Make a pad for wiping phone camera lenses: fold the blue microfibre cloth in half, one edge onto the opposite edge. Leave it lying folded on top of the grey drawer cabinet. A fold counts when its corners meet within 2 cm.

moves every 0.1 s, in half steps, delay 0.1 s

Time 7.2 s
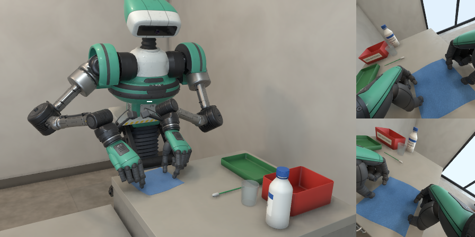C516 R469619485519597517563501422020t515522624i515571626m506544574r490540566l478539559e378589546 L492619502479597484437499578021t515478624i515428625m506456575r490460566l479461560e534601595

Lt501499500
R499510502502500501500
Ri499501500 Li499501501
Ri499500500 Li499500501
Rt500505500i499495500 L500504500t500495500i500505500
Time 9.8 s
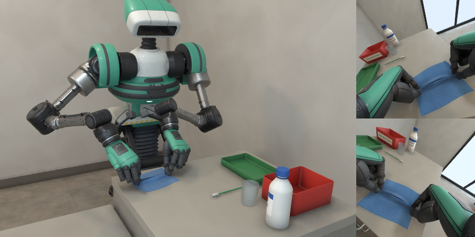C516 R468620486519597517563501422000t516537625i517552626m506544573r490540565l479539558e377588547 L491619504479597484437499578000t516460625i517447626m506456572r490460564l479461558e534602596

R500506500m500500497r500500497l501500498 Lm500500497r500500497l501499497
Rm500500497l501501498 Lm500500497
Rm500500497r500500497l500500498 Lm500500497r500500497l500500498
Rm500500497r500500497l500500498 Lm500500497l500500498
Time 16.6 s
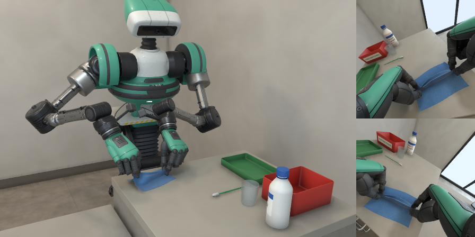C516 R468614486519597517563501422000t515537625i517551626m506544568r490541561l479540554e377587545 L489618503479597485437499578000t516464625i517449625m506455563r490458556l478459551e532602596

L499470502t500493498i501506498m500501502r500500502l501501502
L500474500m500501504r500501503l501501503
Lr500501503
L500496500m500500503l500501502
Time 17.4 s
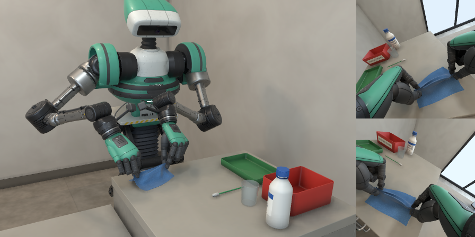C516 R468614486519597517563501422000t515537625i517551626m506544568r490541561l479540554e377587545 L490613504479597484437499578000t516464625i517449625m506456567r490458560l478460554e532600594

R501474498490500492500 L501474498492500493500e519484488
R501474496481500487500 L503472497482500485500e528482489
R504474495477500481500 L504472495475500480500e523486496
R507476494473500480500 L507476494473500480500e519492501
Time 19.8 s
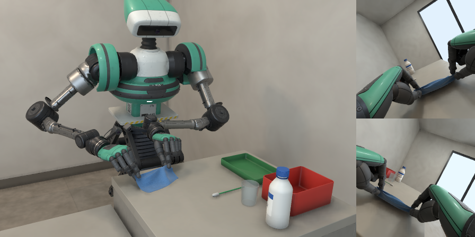C516 R468615486559574468548436440000t515537625i517551626m506544568r490541561l479540554e365593570 L490614503518574436452564560000t516464625i517449626m506456568r490459560l478460554e540600597

R476518532 L476516532
R482512525 L480512527
R487506517 L487506517
L493502506
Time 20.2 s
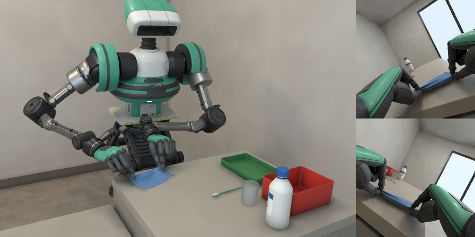C516 R464618491559574468548436440000t515537625i517551626m506544568r490541561l479540554e361590575 L485617509518574436451564560000t516464625i517449626m506456568r490459560l478460554e538603600

hold
L500500500
hold
Rt500507498i500495498m500499501l500500501 Lt499495499i500504499r500500501l501500501
Rt500496500i499507501m500499503r500500502l500500502 Lt499505500i499492501m500500503r500500502l501500502
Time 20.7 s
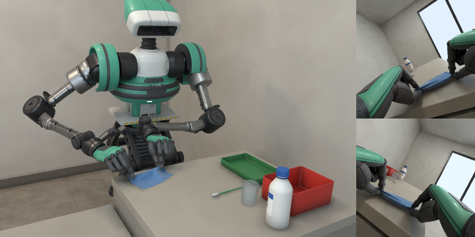C516 R463618492559574468548436440000t515537625i517551626m506544568r490541561l479540554e360589576 L485617510518574436451564560000t516464625i517449626m506456568r490459560l478460554e537604601

Rt500483500i498522501m500499505r501499503l501498503 Lt499517500i498478501m500500505r500500503l501501504
Rt500477499i499527500m500500505r501498504l501499504 Lt500522499i499474500m500500505r500499503l500501504
Rt500477499i499522499m500500502r500499503l501499503 Lt500519499i499477498m500500504r500500502
Rt499478499m500500502l500500502 Lt500519500i500488498r500500502
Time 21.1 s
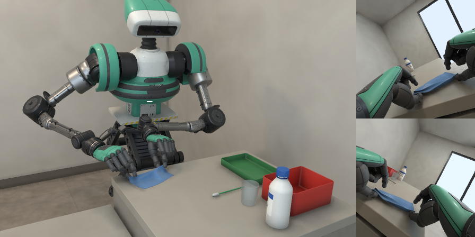C516 R463617492559574468548435441015t516528624i515573626m506543573r491539564l479539558e360589576 L485616510518574435451564560016t516473624i515428627m506456573r490458564l479461558e537604600

Rt499478500r500501501 L500504500501500498500t499519500r500501501
Rt499478500 Lt499520501r500501501
Rt499478501 Lt498520501r500501501
Rt498477501 Lt498521501
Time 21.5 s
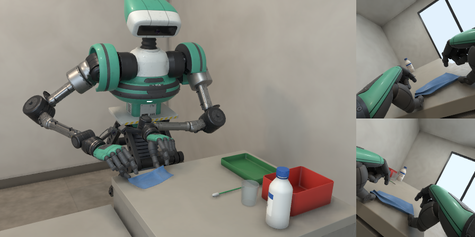C516 R464616492560573468548435441025t516521622i515580625m506543574r490540566l479539560e360589576 L485616510519574435452565559025t516479623i515420625m506456575r490459565l478461559e537604600

Lt498522500
Rt498478501 Lt498522500
R494514500t498477500 L501510504t498522500
R482512496t498476500 L508508514t497522500
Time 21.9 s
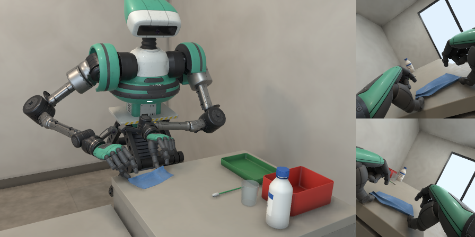C516 R464616492560573467548435441028t516519623i515580625m506543574r491540566l479539560e360589576 L485615510519574435452565559029t516482623i515420625m506456575r490460566l478461559e537604600

R471506487t497475500 L519504524t497522500
R457496478 L531494533502500501500t495521500
R455488473504498501500t493479499 L535486532501500503500t493520499
R467484473506496500500t492483498 L532482522502502505500t493515499e540492519
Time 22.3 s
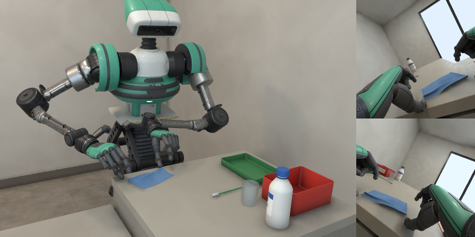C516 R457614489560574468548436440038t519509625i515580625m506543574r491540566l479539560e356581573 L489613515518574435451564559039t518492624i515420625m506456575r490460566l478461559e541604603

R477480475508496501500t493490497 L527478514502504507500t494508499
R483476477509496499500t495498498 L524472509501506509500t500490501
R486472480510494497500t500511501 L524472511500506511500t503484501
R493470485510494497500t503515502 L522470510500506511500t503485501
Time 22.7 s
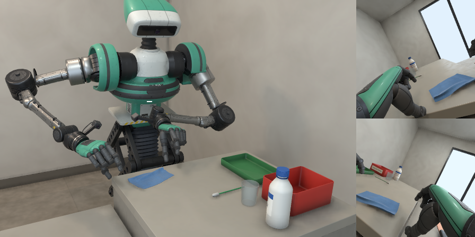C516 R452610484561575474549439438049t511498622i515580625m506543574r491540566l479539560e352560563 L494609518512576436450560562045t512498624i515420625m506456575r490460566l478461559e549603607

R497468486510494497500t503514502 L521470508501504509500
R494464483509496499500 L519468505499504508500
R492464480509496499500t501504500 L518466504499504508500
R490466481509496499500 L518466504501504509500
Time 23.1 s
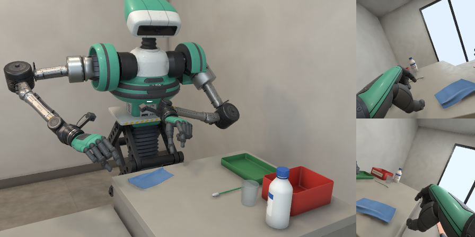C516 R451603481562576482551443436034t514513625i515580625m506543574r491540566l479539560e352552559 L498603519504576435448557563034t515487625i515420625m506456575r490460566l478461559e554601610

R491456478510496497500 L523454502501504509500e526482503
R491436471514494497500 L530436500500506511500e532476501
R493428472513494498500 L530428500500508513500e532474499
R496438477513494500500 L525436501502506511500
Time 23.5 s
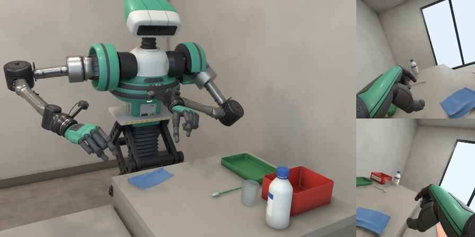C516 R449593476564576490553447434032t515514624i515580625m506543574r491540566l479539560e353551558 L503592520497576436446553566034t515487625i515420625m506456575r490460566l478461559e559598611

R497458484509496499500 L517456500501504509500
R498478493 L506478500
hold
hold
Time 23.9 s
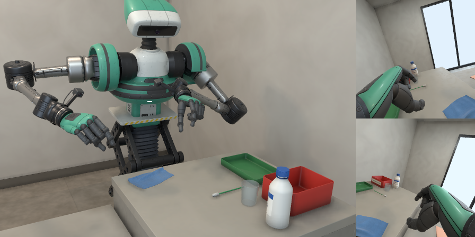C516 R449585474564577496555450433032t515514624i515580625m506543574r491540566l479539560e354550556 L505584520491577436445550568034t515487625i515420625m506456575r490460566l478461559e562595611

hold
R500500500
Re499512502 Le500498500
hold
Re503520503
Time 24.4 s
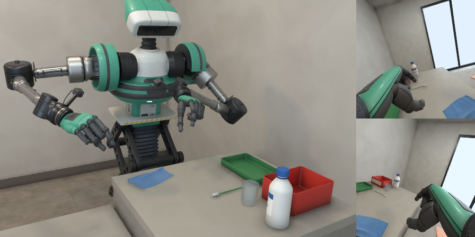C516 R449586474564577496555450433032t515514624i515580625m506543574r491540566l479539560e354551556 L505584520491576436445550567034t515487625i515420625m506456575r490460566l478461559e562595611

hold
Re500522506
R498502499
Re500526506
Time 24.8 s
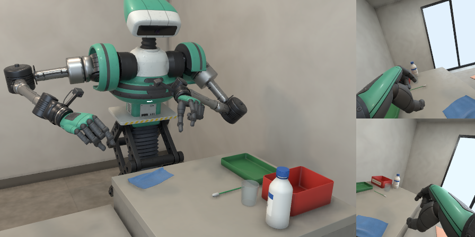C516 R449586474564577496555450433032t515514624i515580625m506543574r491540566l479539560e354554557 L505584520491576436445550567034t515487625i515420625m506456575r490460566l478461559e562595611

Re502530505
Re505536504
Re504532506
R505504504501500503500t500504500i500496500e504522501
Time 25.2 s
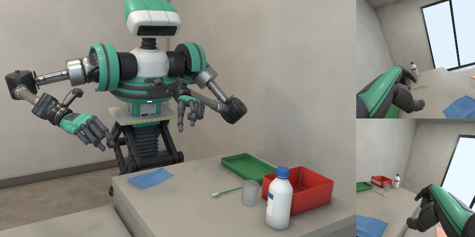C516 R449585473564576496555450433032t515514624i515580625m506543574r491540566l479539560e354560558 L505584520491576436445550567034t515487625i515420625m506456575r490460566l478461559e562595611

R519512511504500508500t500509500i500490500e503494491
R536524519507498515500t500511500i500488500
R552536527511496523500t500511500i500490500
R559542530512496526500t501507499i501492499m500500499l500500499
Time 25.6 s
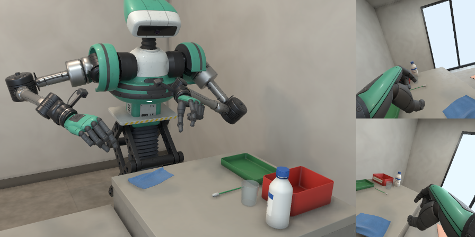C516 R452588476560580498558455432021t515521624i515572625m506543574r491540566l479539560e355559556 L505584520491576436445550567034t515487625i515420625m506456575r490460566l478461559e562595611

R549538524510496521500t500499500i500499500m500501500l500501500e526410452 Le498500499
R526528511507500515500t500501500i500499500l501500500e526412463
R511520504504502512500t501513497i502487496m500500499r500500499l500500499e527418472
R516526510506500513500t500500501i499500500m500500501r499500500l500499500e532430471
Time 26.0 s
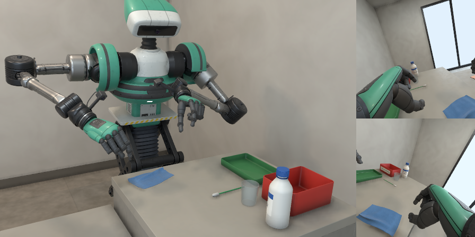C516 R461596480548588505565469431014t515526624i516566625m506544574r491540566l479539559e359542547 L506585520491576436445550567034t515487625i515420625m506456575r490460566l478461559e562595611

R525532513507498515500t500504499i500496499m500499500e546432461
R535544515510496521500t499495501i498507502m500500501r500500501l500500501e571416451
R540560519512496526500e595416443
R537564516513496528500t500497501e608430444
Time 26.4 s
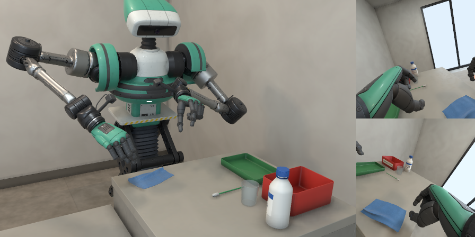C516 R465603483537592510568480430006t515531624i516562624m506543574r490540566l479539559e369527540 L505584520491576436445550567034t515487625i515420625m506456575r490460566l478461559e562595611

R529560513511496528500e602450454
R518548509511496523500e584466467
R509538503507498515500
R503524499504500508500
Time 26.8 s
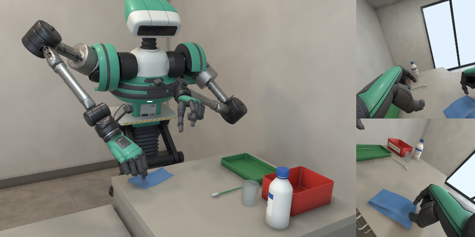C516 R470616486519596519572499431011t515528624i515565625m506544575r490540566l479539560e389516530 L506585520491576436445550567034t515487625i515420625m506456575r490460566l478461559e562595611

R500522500
R498516499
R500512500
hold
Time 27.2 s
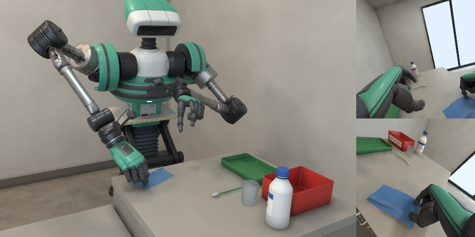C516 R470620486516597520572503431011t515528625i515565625m506544575r490540566l479539560e394517528 L505585520491576436445550567034t515487625i515420625m506456575r490460566l478461559e562595611

hold
hold
Rt500506500i500497501
hold
Rt500506500i501496500
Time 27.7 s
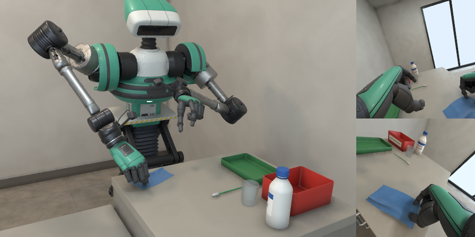C516 R470620486516597520572503431010t515528625i515564625m506544575r490540566l479539560e394517528 L505585520491576436445550567034t515487625i515420625m506456575r490460566l478461559e562595611

Rt500505500i501493500
Rt500505500
Rt499505500i500494500
Rt499506499i500493499
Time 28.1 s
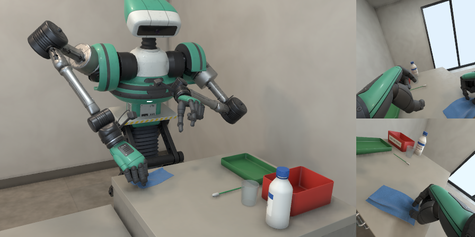C516 R470620486516597520572502431000t516535625i516558626m506544575r490540566l479539560e394517528 L505585520491576436445550567034t515487625i515420625m506456575r490460566l478461559e562595611

Rt499506500i501493499
Rt499506500i501494499
R497508501i501494499
Rt500506498m500500499
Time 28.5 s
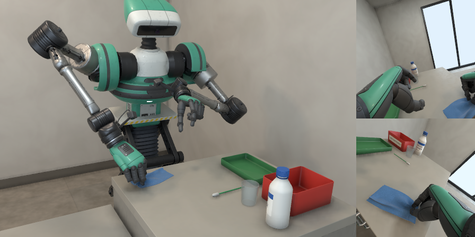C516 R470620486516597520572502431000t516539626i516554626m506544575r490540566l479539560e394517528 L505584520491576436445550567034t515487625i515420625m506456575r490460566l478461559e562595611

Rt500510496i502489496m500500497r500500498l500501498
Rt500512496i502487496r500500497l501500497
R499506502t500512496m500500497l501501497
Rm500500497r500500497l501501497e507498498
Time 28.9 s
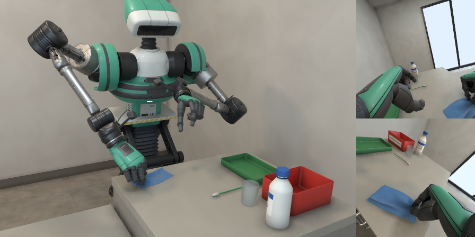C516 R470620486516597520572503431000t516539625i517554626m506544572r490540565l479539558e394517528 L505584520491576436445550567034t515487625i515420625m506456575r490460566l478461559e562595611

Rm500500497r500500497
Rm500500497l500500498
R497506501m500500497r500500497l500500498
Rm500500497l500500498
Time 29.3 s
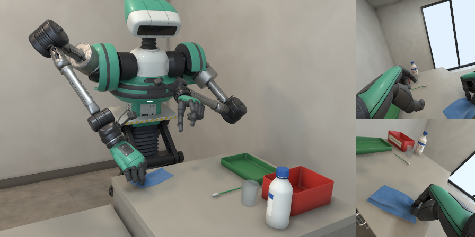C516 R470620486516597520572503431000t516539625i516553626m506544569r490540561l479540555e395516528 L505584520491576436445550567034t515487625i515420625m506456575r490460566l478461559e562595611

R497504501t500511496i502490496
R497498501t499500498i500501499m500500502r500500502l501500501
R499494502t499486499i499515500m500500506l500500503
R499492502t499479499i498522499m500500506r499501505l500499503
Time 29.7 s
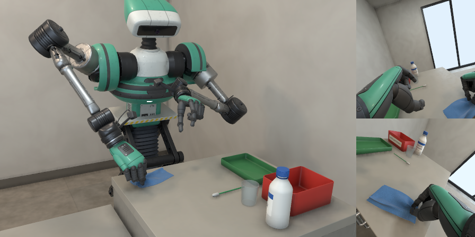C516 R470620486515597520572503431000t516539625i517554626m506544566r491540559l479540553e394516528 L505585520491576436445550567034t515487625i515420625m506456575r490460566l478461559e562595611

R498490499t500480500i499521500m500500502r499500504
R497484497t500489500i499511500m500500502r500501503l500500502e504486506
R495474496499500497500m500500502r500500502l500500502e496482511
R492466493496500492500m500500503r500500502
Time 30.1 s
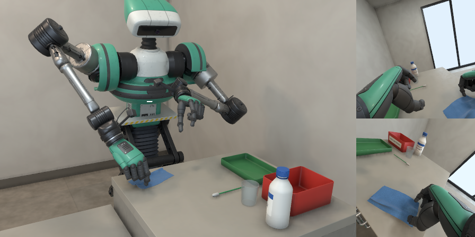C516 R470618486516597520572503431025t515519624i515575626m506544572r490540564l479539557e394514529 L505584520491576436445550567034t515487625i515420625m506456575r490460566l478461559e562595611

R483460487492502486500l500500502
R474454484489504479500
R467450479487504472500l501500501
R464448476486504469500
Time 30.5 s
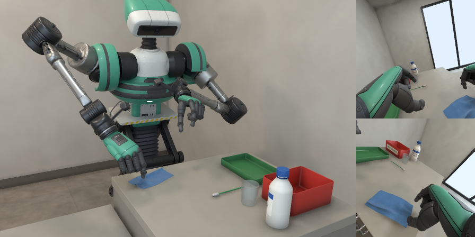C516 R467610483525596515571493430027t515518624i515576626m506544574r490540566l478540559e385515533 L506585520491576436445550567034t515487625i515420625m506456575r490460566l478461559e562595611

R458450474488504470500
R455448473486504469500
R453450472487504472500
R456456475487502476500e452566544
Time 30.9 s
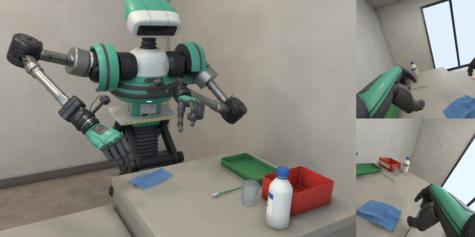C516 R460599478545589505565471430027t515518624i515576626m506544574r490540566l479540559e365529543 L505585520491576436445550567034t515487625i515420625m506456575r490460566l478461559e562595611

R461462477490502479500e471544532
R467464479492502480500e480524527 Le500500500
R468464482492502482500
R473472488492502486500
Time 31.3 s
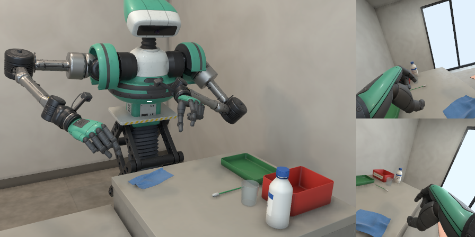C516 R453590472559581498558456432027t515518624i515576626m506544574r490540566l479540559e358540550 L505584520491576436445550567034t515487625i515420625m506456575r490460566l478461559e562595611

R483484494496502492500
hold
hold
hold
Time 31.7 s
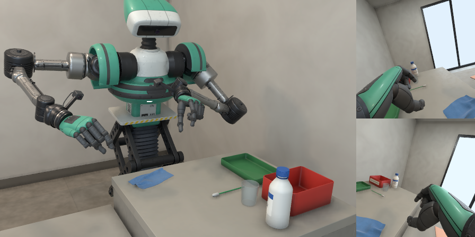C516 R450587471565576495554450432027t515518624i515576626m506544574r490540566l479540559e356540552 L505585520491576436445550567034t515487625i515420625m506456575r490460566l478461559e562595611

R485512488501498498500
R471526474503496497500
R455540460505496493500 L500500500
R447548453507494492500
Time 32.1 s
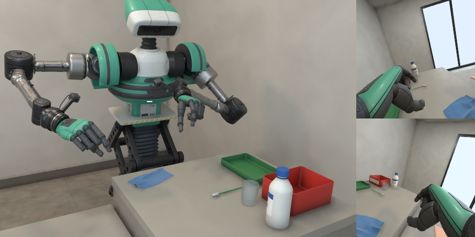C516 R447589468565576497555450433027t515518624i515576626m506544574r490540566l479540559e357542551 L505584520491576436445550567034t515487625i515420625m506456575r490460566l478461559e562595611

R441554451507494492500
R439554450507494492500
R439552450505494491500
R443552452507494492500
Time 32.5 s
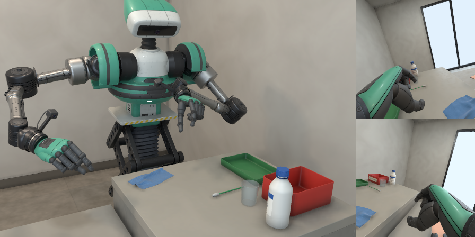C516 R436599459570572503555450433027t515518624i515576626m506544574r490540566l479540559e360558547 L505585520491576436445550567034t515487625i515420625m506456575r490460566l478461559e562595611

R452546457507496494500
R463536467506498496500
R478520484
R491508495501500498500
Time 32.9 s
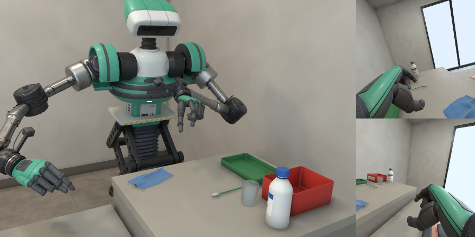C516 R426608450573568509554450432027t515518624i515576626m506544574r490540566l479540559e370571540 L505585520491576436445550567034t515487625i515420625m506456575r490460566l478461559e562595611

hold
hold
R517490517502496507500t500503500i500496500 L489508496505498504500i500502500
R536482536505490515500t500505500i500494500 L475516493510498508500t501494500i500508500
